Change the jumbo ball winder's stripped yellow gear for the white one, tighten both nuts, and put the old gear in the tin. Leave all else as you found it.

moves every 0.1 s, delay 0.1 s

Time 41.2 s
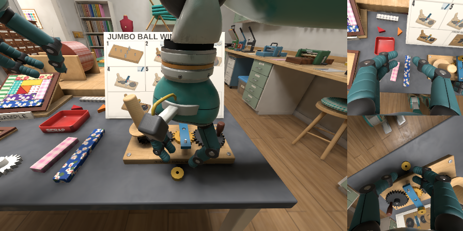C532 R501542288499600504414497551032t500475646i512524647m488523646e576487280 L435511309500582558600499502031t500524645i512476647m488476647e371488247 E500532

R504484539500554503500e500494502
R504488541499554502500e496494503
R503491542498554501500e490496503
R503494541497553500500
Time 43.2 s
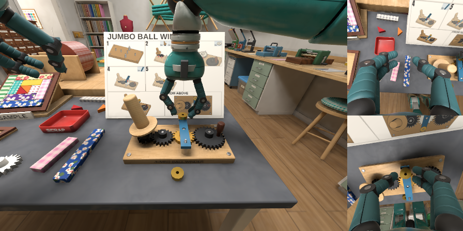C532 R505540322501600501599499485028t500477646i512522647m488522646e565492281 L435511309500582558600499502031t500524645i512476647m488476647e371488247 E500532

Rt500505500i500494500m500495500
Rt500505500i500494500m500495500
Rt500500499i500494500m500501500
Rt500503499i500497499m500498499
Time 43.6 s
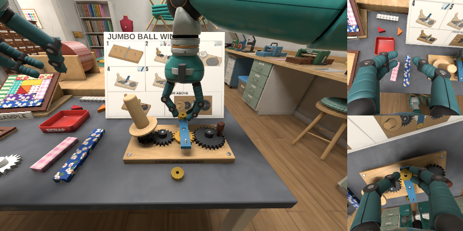C532 R505542322501600500598499480019t500481646i512516648m488518647e565493280 L435511309500582558600499502031t500524645i512476647m488476647e371488247 E500532

R500501500500496500500t500509497i500494497m500493498
R499501499500475500500t500512496i500492496m500491497
R500500499500453500500
R500500499500442500500e505488503
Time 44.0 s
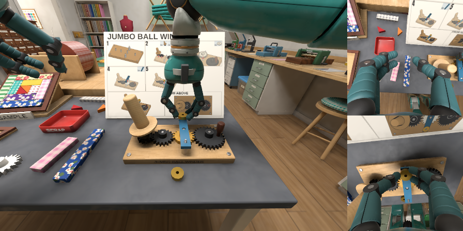C532 R504542322501600501600499505017t500482645i512515647m488518646e565493280 L435511309500582557600499502031t500524645i512476647m488476647e371488247 E500532

R500500499500440500500
R500500499500439500500t500512496i500491497m500491497
R501500499499439500500t500513495m500490497
R501500499499440500500t500514494i500489496m500489496
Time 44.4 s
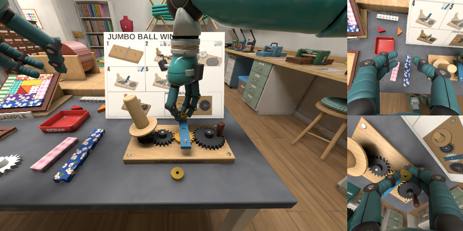C532 R504542321500600501559499580017t500482645i512515647m488517646e567488281 L435512309500582557600499502031t500524645i512476647m488476647e371488247 E500532

R501500499500440500500
R502500499500439500500e503490502
R502500500500440499500
R502500500500441499500
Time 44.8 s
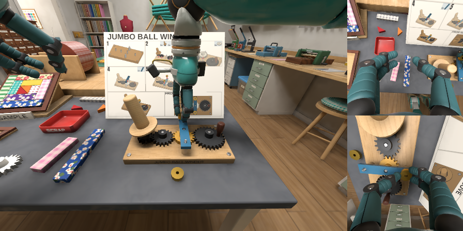C532 R505542321500600501475499597017t500483645i512515647m488518646e568485282 L435511309500582558600499502031t500524645i512476647m488476647e371488247 E500532

R502500500499440500500
R502500500499439500500
R501500501500439500500
R501500501500440499500
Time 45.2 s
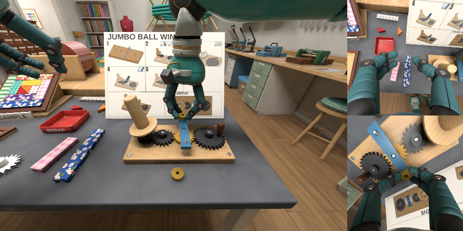C532 R505542321500600501409500542017t500483645i512515647m488518646e569483283 L435512309500582557600499502031t500524645i512476647m488476647e371488247 E500532

R501500501500440499500e500491502
R501500501499440500500
R501500501499440500500
R500500501500440499500
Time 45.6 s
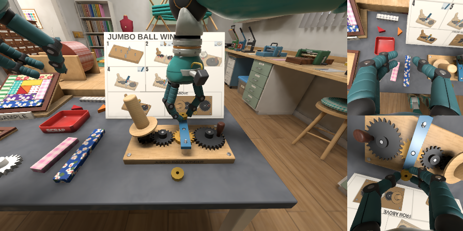C532 R505542322500600500410500456017t500483645i512515647m488518646e569480283 L435512309500582557600499502031t500524645i512476647m488476647e371488247 E500532

R500500501500439499500
R500500500500440500500
R500500500500440500500e500494501
R500500500500439500500
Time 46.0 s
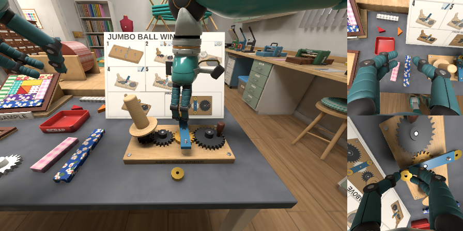C532 R505542322500600501478501403017t500483645i512515647m488518646e568478284 L435512309500582558600499502031t500524645i512476647m488476647e371488247 E500532

R500500500500439500500t500510496i500492497m500491497
R500500500500440500500t500504499i500497499m500497499 L500500500
R500500499500444499500t500499500i500501500m500501500
R500500500500465499500t500498500i500502500m500502500
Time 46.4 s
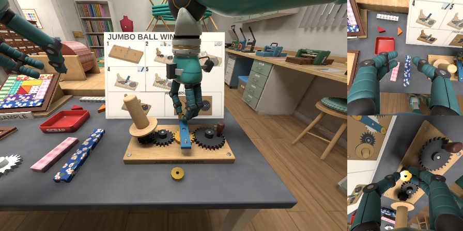C532 R505542322500600501561501421018t500481645i512515647m488518646e568477284 L435512309500582557600499502031t500524645i512476647m488476647e371488247 E500532

R500500500500486500500t500498499i500504500m500504500
R499500499t500498499i500504500m500504500
Rm500502500
Rt500499500
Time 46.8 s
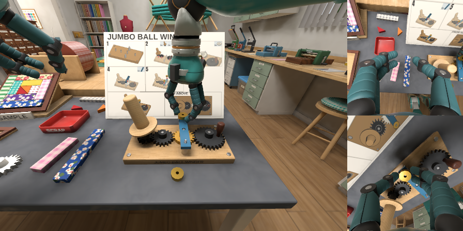C532 R505542322501600501577500436025t500478645i512519647m488521646e568476284 L435512309500582557600499502031t500524645i512476647m488476647e371488247 E500532

hold
R500500500500513500500i500502500e499497501
R500500500500537500500
R501500501500554500500
R501501500500559500500i500501500
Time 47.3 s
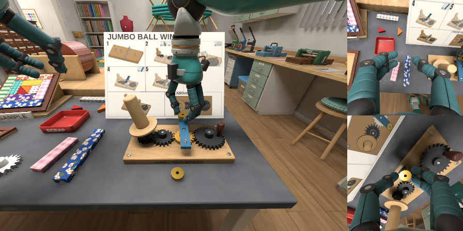C532 R505541322501600501559500419027t500477645i512521647m488522646e568476284 L435512309500582557600499502031t500524645i512476647m488476647e371488247 E500532

R501500500500560500500
R501500499501561500500e501502500
R500500499501560500500
R500500500500560500500
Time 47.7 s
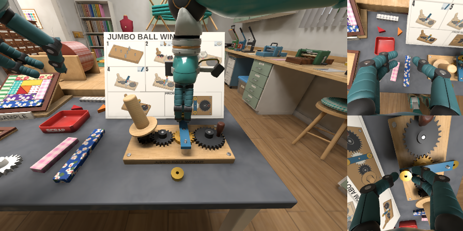C532 R505542322501600501475501403027t500477645i512522647m488522646e568478284 L435511309500582557600499502031t500524645i512476647m488476647e371488247 E500532

R500500500500560501500
R500500500501560500500e501503499
R501500499500560500500
R500500499500561500500
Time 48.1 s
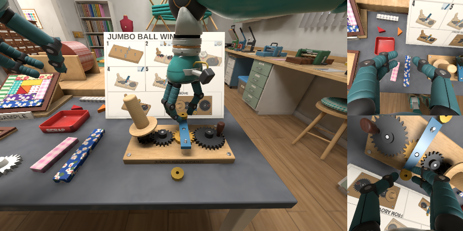C532 R505542322501600501409501459027t500477645i512522647m488522646e569480283 L435511309500582558600499502031t500524645i512476647m488476647e371488247 E500532

R500501499500561500500e500505499
R500500500501560500500
R500500500501560500500
R499500499500560501500
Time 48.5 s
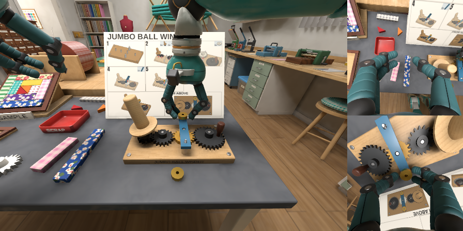C532 R505542321501600501411500545027t500477645i512522647m488522646e568482283 L435511309500582557600499502031t500524645i512476647m488476647e371488247 E500532

R499500500500561501500e500505499
R499500500500560500500
R499500500500560500500
R499500500501560500500
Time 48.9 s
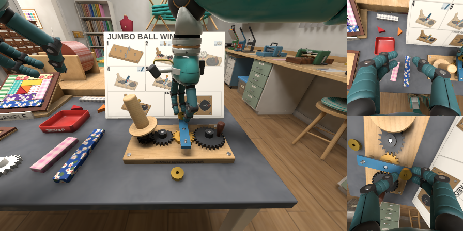C532 R505541321501600501479499598027t500477645i512522647m488522646e568484283 L435511309500582557600499502031t500524645i512476647m488476647e371488247 E500532

R500500500501560500500e499506498
R500500500500560500500
R499500500500561501500
R499501500500561500500
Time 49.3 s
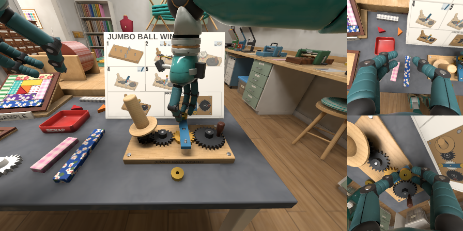C532 R505541321501600501563499578027t500477645i512522647m488522646e567487282 L435511309500582558600499502031t500524645i512476647m488476647e371488247 E500532

R500500501501560500500t500504501i500495500m500496501e497507498
R500500501501560500500
R500500501500547500500t500504500i500495500m500495500
R500501500500524500500t500499500i500495500m500494500
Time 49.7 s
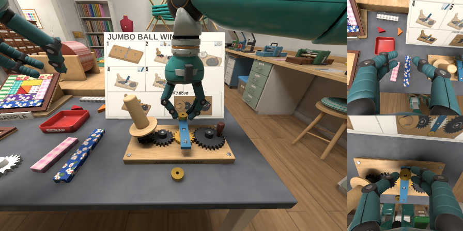C532 R505542321501600501600499500023t500479646i512519647m488519647e566492280 L435511309500582558600499502031t500524645i512476647m488476647e371488247 E500532

Ri500495500m500498500
Rt500503499i500499499m500498499
Rt500508498i500496498m500495498
R499500500500486500500t500512496i500494497m500493497
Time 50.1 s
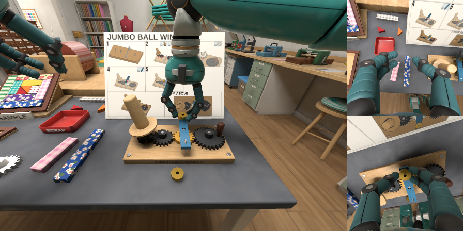C532 R505542321501600501598499479020t500479646i512515647m488516647e566493280 L435512309500582557600499502031t500524645i512476647m488476647e371488247 E500532

R500500500500462500500t500509497i500494498m500494498
R500499499500446500500
R500499499499440500500m500494498e504488504
R501500499499440500500t500509497i500493497m500493497
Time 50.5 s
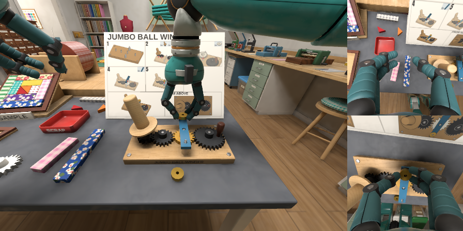C532 R505542321501600501597499525017t500482645i512516646m488516647e566491281 L435512309500582557600499502031t500524645i512476647m488476647e371488247 E500532

R501500499500440500500i500492497m500492497
R501499499500440500500t500510496i500491497
R501500499500439499500
R501500499500439499500m500492497e502490502
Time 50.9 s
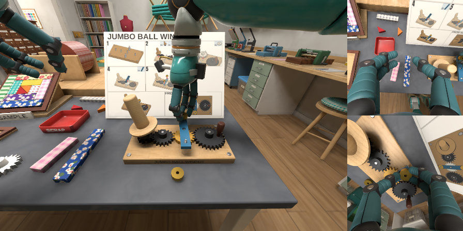C532 R505542321500600501541499591017t500482645i512516646m488516646e568487282 L435511309500582558600499502031t500524645i512476647m488476647e371488247 E500532

R501499500499440500500
R501500500499440500500
R501500500500440500500
R501500500500439500500
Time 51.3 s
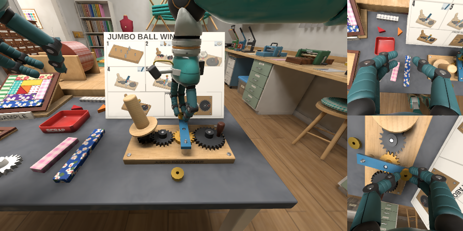C532 R505542321500600501455499589016t500482645i512516646m488516646e568484282 L435511309500582558600499502031t500524645i512476647m488476647e371488247 E500532

R501500500500439499500
R501500500500439499500e500491502
R501500500499439499500
R501500500499440500500
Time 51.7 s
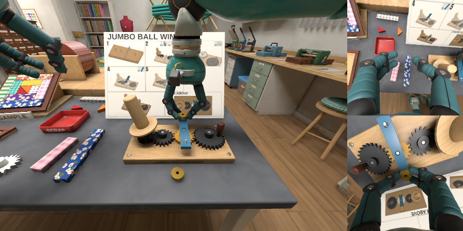C532 R505542321500600501402500520016t500482645i512516646m488516646e569481283 L435512309500582557600499502031t500524645i512476647m488476647e371488247 E500532

R501500500499440500500
R501500500500440499500
R501500500500440499500
R501500500500440500500e500493502
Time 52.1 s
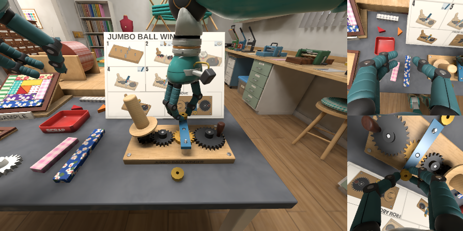C532 R505542322500600501423501436016t500482645i512515646m488516646e568479283 L435512309500582557600499502031t500524645i512476647m488476647e371488247 E500532

R500500500500440500500
R500500500500439499500
R500500500500439499500
R500500500499440500500t500505499i500496499m500496499
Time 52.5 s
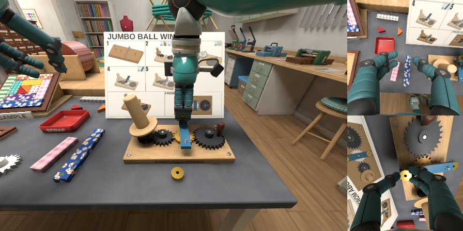C532 R505542322501600501501501400017t500482645i512515646m488516646e568477284 L435511309500582557600499502031t500524645i512476647m488476647e371488247 E500532

R500500500499440500500t500501500i500500501m500500501
R500499500500453500500t500499500i500502500m500502500
R501500500500476500500t500498500i500503500m500503500
Rt500497499i500504499m500504499
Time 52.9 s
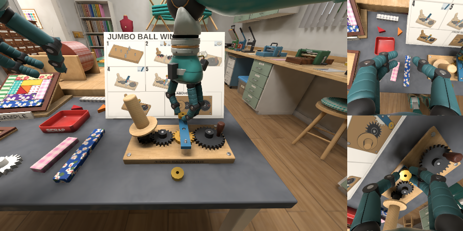C532 R505541322501600501574500432019t500480646i512516647m488517647e568476284 L435511309500582558600499502031t500524645i512476647m488476647e371488247 E500532

R500500500
Ri500502500m500502500
R499500500501513500500i500502500m500502500e500497500
R500500500501537500500
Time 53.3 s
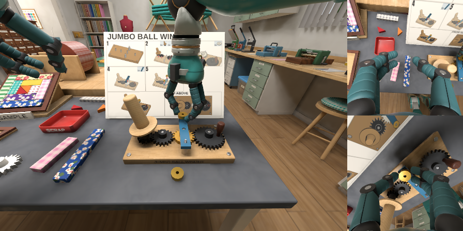C532 R505541322501600500578500437025t500478645i512520646m488520646e568476284 L435511309500582557600499502031t500524645i512476647m488476647e371488247 E500532

R501500500500554500500i500502500
R501501500500560500500
R500500500501561500500e501502500
R500500500501560500500
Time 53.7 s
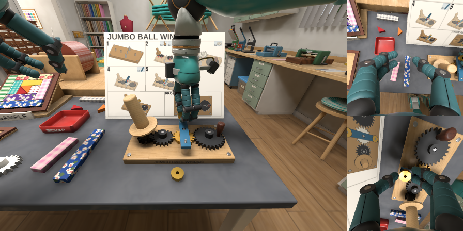C532 R505542322501600501520500402027t500477645i512521646m488521646e568477284 L435512309500582557600499502031t500524645i512476647m488476647e371488247 E500532

R501500500500560501500
R501500500500561501500
R501500499500561500500e500502499
R500500499500560500500
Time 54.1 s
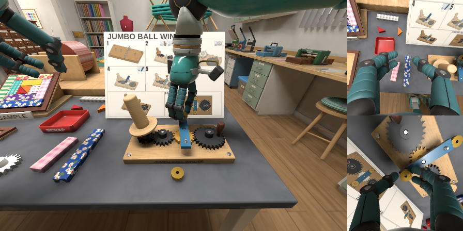C532 R505541322500600501436501423027t500477645i512522646m488522646e569479284 L435511309500582558600499502031t500524645i512476647m488476647e371488247 E500532

R500500500500561500500
R500501499500560500500t500500501
R500500499501560500500e500504500
R499499500501561500500
